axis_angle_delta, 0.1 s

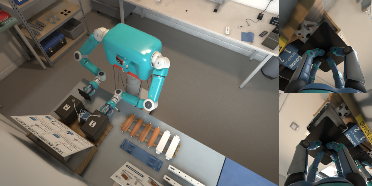R 443 -165 138, 100 2 1, -2 100 -2, 33, tips 0 -22 122, 11 0 123, 0 25 122, -10 0 123. L 500 62 111, 100 3 -2, -3 100 0, 33, tips 0 24 121, 12 0 122, 0 -22 121, -9 0 122. Base. Camera 832 582 1337, -45 -27 -85, -54 84 2

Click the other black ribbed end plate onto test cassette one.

right position: 0.2 0.0 -0.1; rotation: 0.16 0.99 0.03 0.2; gripper: 1.8; thumb: 0.0 2.6 -1.6; index: -3.0 0.1 -2.3; middle: -0.1 -3.7 -2.7; ring: 3.2 0.1 -2.6
left position: 1.3 0.0 0.1; rotation: 0.28 -0.69 0.67 0.2; gripper: 1.8; thumb: 0.0 -2.4 -1.3; index: -3.4 0.0 -2.9; middle: 0.0 3.4 -2.2; ring: 3.4 0.0 -3.0
base: 0.0 0.0 0.0
